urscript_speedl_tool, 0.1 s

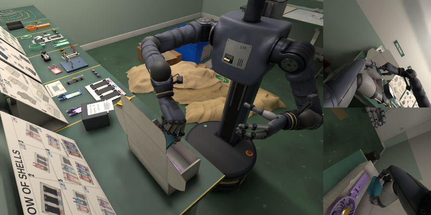R 17 524 448, -29 92 -26, 70 2 -71, 32, tips 14 14 124, 15 78 125, 6 45 63, -11 43 56, -22 41 51. L 274 467 482, -90 -9 43, 44 -4 90, 96, tips 15 12 123, 21 -106 124, 4 -106 125, -13 -107 122, -28 -104 102. Base. Camera 670, -1 66 75, 100 2 0

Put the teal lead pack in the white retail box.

speedl(in_tool([-0.017, 0.064, 0.062, -0.25, -0.02, -0.37]), a=5) # right
rq_move(209) # right
set_thumb([0.000, 0.000, 0.000]) # right
set_index([0.000, 0.000, 0.000]) # right
set_middle([0.000, 0.000, 0.000]) # right
set_ring([0.000, 0.000, 0.000]) # right
set_little([0.000, 0.000, 0.000]) # right
speedl(in_tool([0.000, 0.000, 0.000, 0.00, 0.00, 0.00]), a=5) # left
rq_move(0) # left
set_thumb([0.000, 0.000, 0.000]) # left
set_index([0.000, 0.000, 0.000]) # left
set_middle([0.000, 0.000, 0.000]) # left
set_ring([0.000, 0.000, 0.000]) # left
set_little([0.000, 0.000, 0.000]) # left
set_base([0.000, 0.000, 0.00])
